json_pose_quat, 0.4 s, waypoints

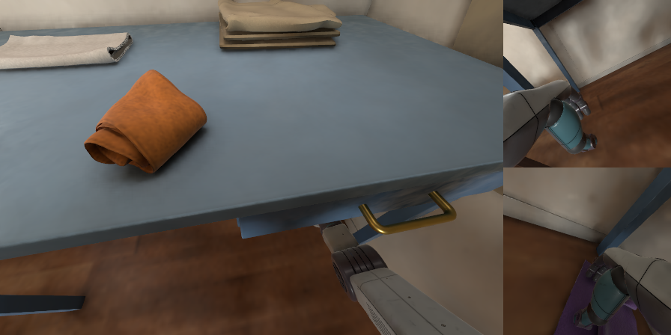R 926 -278 28, 1 0 -100, 94 -35 1, 82, tips 22 7 153, 30 109 155, 6 110 155. L 195 541 342, 19 -6 -98, -95 -26 -17, 46, tips 21 -25 153, 30 -91 155, 6 -91 155. Base. Head 0 52. Camera 340 0 942, 61 0 -79, 0 -100 0
{"right": {"position": [0.926, -0.278, 0.028], "rotation": [0.004, 0.822, 0.570, 0.003], "gripper": 0.082, "thumb": [0.022, 0.007, 0.153], "index": [0.030, 0.109, 0.155], "middle": [0.006, 0.110, 0.155]}, "left": {"position": [0.195, 0.541, 0.342], "rotation": [0.036, -0.787, 0.608, -0.093], "gripper": 0.046, "thumb": [0.021, -0.025, 0.153], "index": [0.030, -0.091, 0.155], "middle": [0.006, -0.091, 0.155]}, "base": [0.000, 0.000, 0.000], "head": [0.001, 0.909]}

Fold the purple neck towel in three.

{"right": {"position": [0.926, -0.278, 0.022], "rotation": [0.004, 0.822, 0.570, 0.004], "middle": [0.006, 0.109, 0.154]}, "left": {"thumb": [0.021, -0.026, 0.153]}, "head": [0.003, 0.909]}
